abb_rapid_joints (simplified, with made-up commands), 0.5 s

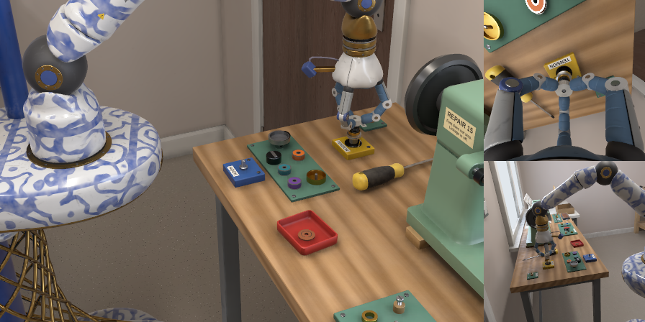R joints 4 40 4 80 -3 59 -53, 606 -15 59, 1 0 -100, 59 81 0, 20, tips 0 -19 132, 16 8 132, -15 8 132. Torso joints 499. Base. Camera 306 -1210 738, 6 85 -53, 100 -8 -3
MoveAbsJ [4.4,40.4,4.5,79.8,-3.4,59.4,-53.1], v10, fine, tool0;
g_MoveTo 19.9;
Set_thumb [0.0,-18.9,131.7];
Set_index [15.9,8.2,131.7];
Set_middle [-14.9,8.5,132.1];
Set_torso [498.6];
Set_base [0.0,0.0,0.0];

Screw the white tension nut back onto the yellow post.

MoveAbsJ [-4.4,40.5,-9.2,79.9,6.9,59.7,2.2], v150, fine, tool0;
g_MoveTo 5.2;
Set_thumb [0.0,-13.3,128.6];
Set_index [6.8,4.2,126.5];
Set_middle [-5.1,2.1,125.2];
Set_base [0.0,0.1,0.0];
